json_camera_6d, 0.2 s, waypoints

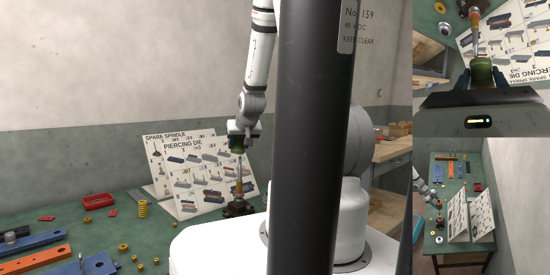R 118 27 920, -8 58 81, -99 1 -10, 52. Base. Camera 462, 0 -98 -18
{"arm": {"position": [0.118, 0.027, 0.920], "rotation": [0.067, 0.813, -0.578, -0.995, 0.011, -0.100], "gripper": 0.052}, "base": [0.000, 0.000, 0.000]}

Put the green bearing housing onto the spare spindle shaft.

{"arm": {"position": [0.128, 0.024, 0.925], "rotation": [0.055, 0.816, -0.575, -0.997, 0.011, -0.080], "gripper": 0.042}, "base": [0.000, 0.000, 0.000]}
